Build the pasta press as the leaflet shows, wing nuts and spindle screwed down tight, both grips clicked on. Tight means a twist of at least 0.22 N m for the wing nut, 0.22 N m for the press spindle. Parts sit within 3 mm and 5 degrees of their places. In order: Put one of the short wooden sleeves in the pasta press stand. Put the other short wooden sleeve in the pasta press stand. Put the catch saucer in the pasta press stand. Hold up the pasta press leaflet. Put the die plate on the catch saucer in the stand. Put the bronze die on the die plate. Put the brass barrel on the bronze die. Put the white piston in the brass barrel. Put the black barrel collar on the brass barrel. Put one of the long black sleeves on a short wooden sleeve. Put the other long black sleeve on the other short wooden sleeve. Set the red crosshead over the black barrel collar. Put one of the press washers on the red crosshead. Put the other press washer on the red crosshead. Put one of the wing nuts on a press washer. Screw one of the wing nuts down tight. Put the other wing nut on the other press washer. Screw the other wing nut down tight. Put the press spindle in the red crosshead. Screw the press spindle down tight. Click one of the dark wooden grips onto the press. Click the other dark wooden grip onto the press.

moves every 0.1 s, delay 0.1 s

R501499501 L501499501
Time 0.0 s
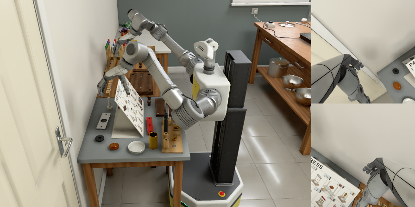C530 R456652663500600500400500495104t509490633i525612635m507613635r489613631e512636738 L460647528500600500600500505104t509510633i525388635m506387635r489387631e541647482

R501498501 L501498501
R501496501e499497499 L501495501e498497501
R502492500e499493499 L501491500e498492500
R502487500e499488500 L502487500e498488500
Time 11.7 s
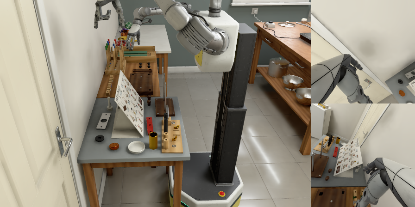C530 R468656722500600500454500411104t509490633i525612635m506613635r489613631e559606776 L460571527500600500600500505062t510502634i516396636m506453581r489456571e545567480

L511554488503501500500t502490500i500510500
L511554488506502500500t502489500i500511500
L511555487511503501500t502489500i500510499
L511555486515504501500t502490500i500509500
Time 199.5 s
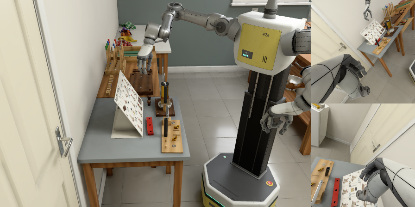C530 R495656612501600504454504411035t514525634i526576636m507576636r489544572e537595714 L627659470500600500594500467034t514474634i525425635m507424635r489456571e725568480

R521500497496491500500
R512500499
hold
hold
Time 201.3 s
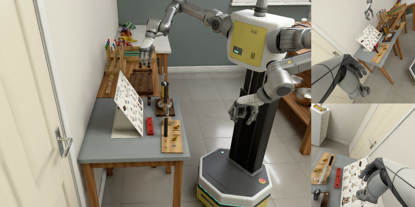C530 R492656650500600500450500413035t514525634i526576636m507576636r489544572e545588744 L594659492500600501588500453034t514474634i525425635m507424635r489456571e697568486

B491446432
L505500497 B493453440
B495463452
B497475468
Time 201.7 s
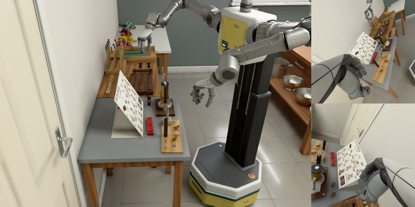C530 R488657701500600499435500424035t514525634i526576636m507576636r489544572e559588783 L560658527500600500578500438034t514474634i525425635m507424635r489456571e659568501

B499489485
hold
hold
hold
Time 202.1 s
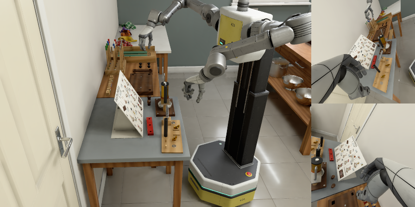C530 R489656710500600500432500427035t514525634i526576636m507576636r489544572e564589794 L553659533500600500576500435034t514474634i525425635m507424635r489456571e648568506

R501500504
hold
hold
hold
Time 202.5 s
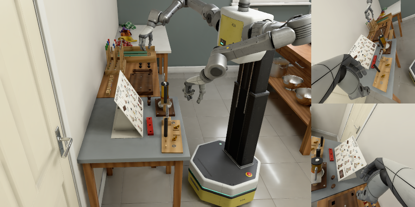C530 R489656710500600500432500427035t514525634i526576636m507576636r489544572e564588794 L554659533500600500576500435034t514474634i525425635m507424635r489456571e648568506

hold
hold
hold
L495507508500502500500t500501500i500499500m500499500
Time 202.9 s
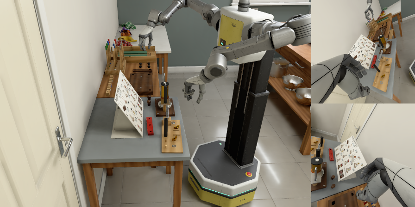C530 R489656710500600500432500427035t514525634i526576636m507576636r489544572e564588794 L554659533500600500576500435034t514474634i525425635m507424635r489456571e648568506

L489517517500505500500
L481527526500508500500
L476534531500510500500
L474537534500512501500e443516504
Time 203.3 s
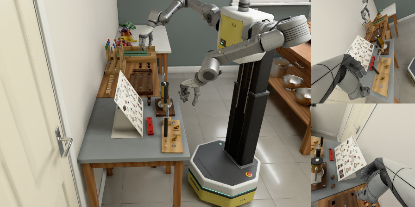C530 R489656710500600500432500427035t514525634i526576636m507576636r489544572e564589794 L548667541501600500570500429036t514475634i525424635m507423635r489456571e639570506

L474538535500513501500
L474538535500513501500
L475538535500513501500
L474538535500513501500e450535514
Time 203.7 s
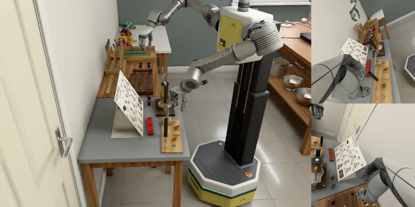C530 R489656710500600500432500427035t514525634i526576636m507576636r489544572e564588794 L536684555501600500556500417036t514475634i525424635m507423635r489456571e616579508

L474538534500513501500e453536517
L475537533500511501500
L477535530500508501500
L485529521500505501500
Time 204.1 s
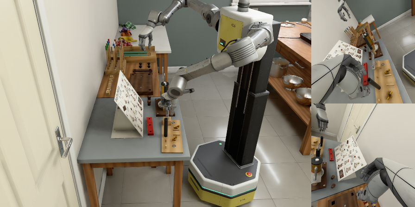C530 R489656710500600500432500427035t514525634i526576636m507576636r489544572e564588794 L525700569501600500541500409036t514475634i525424635m507423635r489456571e597593515

L493523511
L499512503
hold
hold
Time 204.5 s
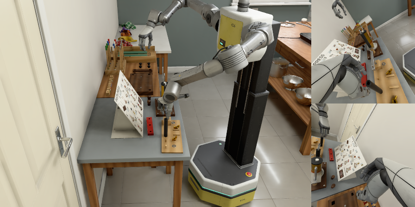C530 R489656710500600500432500427035t514525634i526576636m507576636r489544572e564588794 L522708573500600500538500408036t514475634i525424635m507423635r489456571e590602519

L501499499
L501500499
L500506500e496504503
L500513501
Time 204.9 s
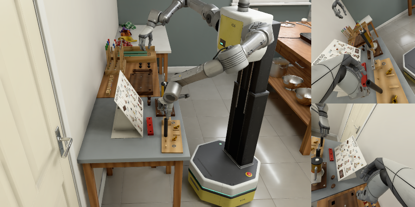C530 R489656710500600500432500427035t514525634i526576636m507576636r489544572e564588794 L522708573500600500538500408036t514475634i525424635m507423635r489456571e590603519

L501517501
L502517500
L502515499
L501511500
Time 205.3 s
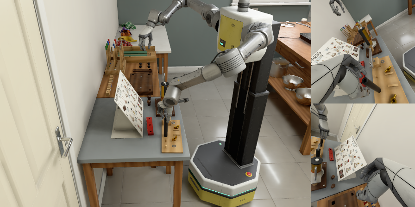C530 R489656710500600500432500427035t514525634i526576636m507576636r489544572e564588794 L522715573500600500538500408036t514475634i525424635m507423635r489456571e588607520

hold
hold
hold
hold
hold
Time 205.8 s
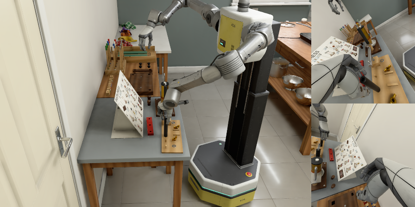C530 R489656710500600500432500427035t514525634i526576636m507576636r489544572e564588794 L522717573500600500538500408036t514475634i525424635m507423635r489456571e588610521

Lt500497500i500501500m500502500
Lt501494500i500505500m500505500
Lm500505500
Lt501495500i500505500m500505500
Lt501496500i500505500m500505500
Lt501496500i500505500m500505500
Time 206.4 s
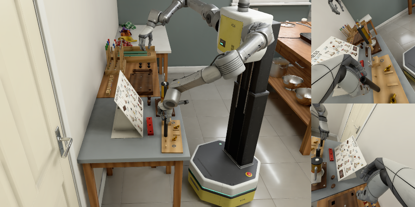C530 R489656710500600500432500427035t514525634i526576636m507576636r489544572e564588794 L522717573500600500538500408025t515469634i525429635m507428635r489456571e588610521

Lt501496500i500505500m500505500
Lt501496500i500505500m500505500
Lt500501500i500501500m500505500
Lt500495499i500502499m500502499
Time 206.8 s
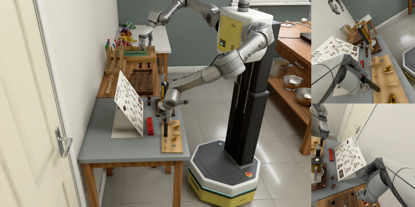C530 R489656710500600500432500427035t514525634i526576636m507576636r489544572e564588794 L522717573500600500538500408016t516466635i526434636m507434636r489456571e588610521

Lt501488496i499504498m500504497r500500498
Lt502483495i499506498m500505497r500500497
Lt501488496m500505497r500500497
L502494500t501489497r500500497
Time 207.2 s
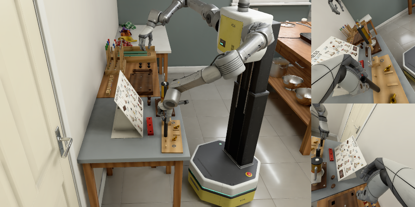C530 R489656710500600500432500427035t514525634i526576636m507576636r489544572e564588794 L522717573500600500538500408014t516464634i526434635m507434635r489456569e588610521

L501487500t501489497i499507498m499506498r500500497
L498480504t501488497r500500497
L494476511t501487496r500500497e492482505
L486475522500503500500t501485496i498507498r500499497e481483514
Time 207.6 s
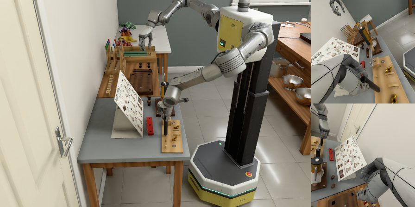C530 R489656710500600500432500427035t514525634i526576636m507576636r489544572e564588794 L521713574500600500538500408014t516465634i526435635m506435635r489456566e588606520

L478476533500506500500t501484495i498508498m500507497r500499497e475491520
L473477540500509500500t501484495m500508497r500499497
L472476541500510500500t501484495i499510497r500499498
L472475540500511500500t501484495
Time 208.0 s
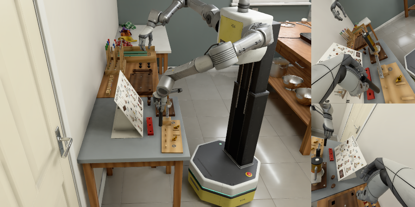C530 R489657710500600500432500427035t514525634i526576636m507576636r489544572e564588794 L513704586500600500531500405013t516464634i525434636m506435635r489455562e580602527

L474476541500511500500t501484495r499498499e472502532
L474475541500511501500t501484495i498509497e472502535
L473475542500512501500t501484495e473503538
L477475543500512500500t501484495e474503541
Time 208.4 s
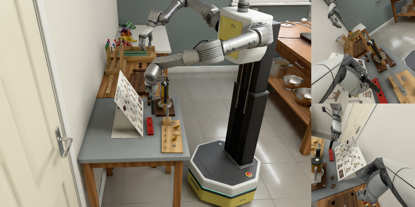C530 R489656710500600500432500427035t514525634i526576636m507576636r489544572e564588794 L501694603500600500516500401013t516464634i526435636m506435635r489453560e569602540

L482474545500512500500t501484495e476500542
L491474546500512501500t501484495e479498539
L500473547500512501500t501484495e483495535
L509471546501512501500t501484495e488490530
